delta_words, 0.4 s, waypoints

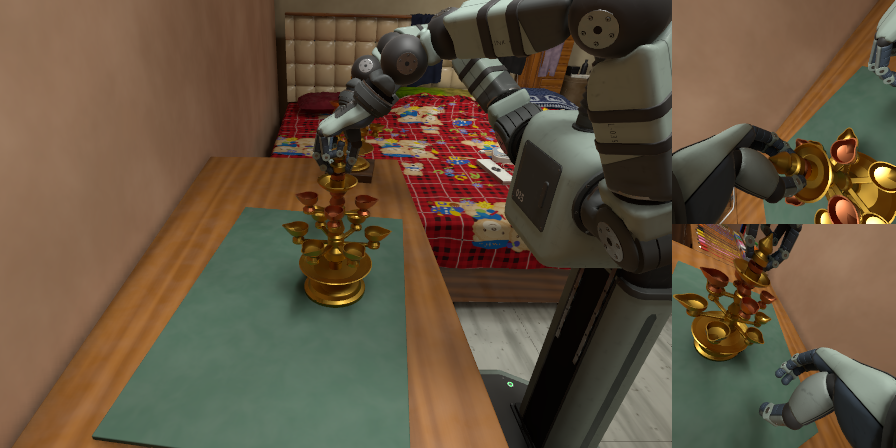R 15 339 870, 9 99 -12, -83 1 -56, 35, tips 13 16 104, 20 63 105, 5 63 105, -8 34 55. L 8 272 671, 0 100 0, 100 0 -2, 19, tips 13 -21 104, 20 -54 105, 5 -50 105, -8 -34 53. Base. Camera 547, 1 50 87, 100 -2 0

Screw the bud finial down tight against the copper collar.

R away 1 tipaway 0 open 1t500500500i500500500m500500500r500500500 L left 1 up 1 away 3 cw 47 close 15t500484496i499509497m500511496r500500497 B500500500
